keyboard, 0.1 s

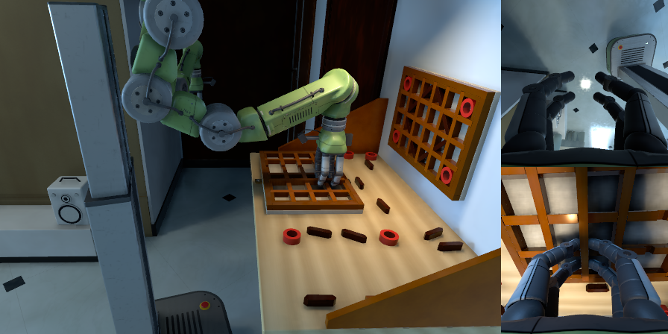R 216 411 794, -1 100 0, -2 0 100, 6, tips 19 -11 146, 18 11 146, -18 12 146, -18 -11 146. L -234 388 1400, 1 100 0, 11 0 -99, 30, tips 18 23 147, 18 -23 147, -18 -23 147, -18 23 147. Base. Camera 445, 1 43 90, 100 -1 0

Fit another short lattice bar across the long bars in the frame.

R> a1 f1 x6 L> x1
